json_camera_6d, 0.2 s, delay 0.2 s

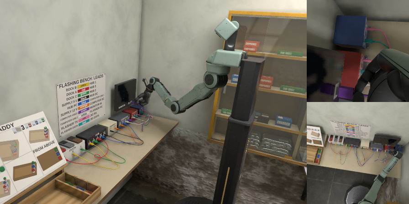R -159 15 1990, -83 54 -15, 26 60 75, 0, tips 21 45 129, 25 63 131, 8 54 76, -14 52 68. Base. Camera 817, 7 -95 -31
{"arm": {"position": [-0.159, 0.015, 1.990], "rotation": [-0.501, -0.585, 0.638, 0.256, 0.604, 0.755], "gripper": 0.000, "thumb": [0.021, 0.045, 0.129], "index": [0.025, 0.063, 0.131], "middle": [0.008, 0.054, 0.076], "ring": [-0.014, 0.052, 0.068]}, "base": [0.000, 0.000, 0.000]}

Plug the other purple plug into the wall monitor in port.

{"arm": {"position": [-0.170, 0.010, 1.994], "rotation": [-0.498, -0.590, 0.635, 0.249, 0.604, 0.757], "gripper": 0.000, "thumb": [0.023, 0.055, 0.124], "index": [0.027, 0.054, 0.125], "middle": [0.008, 0.054, 0.076], "ring": [-0.014, 0.052, 0.068]}, "base": [0.000, 0.000, -0.001]}
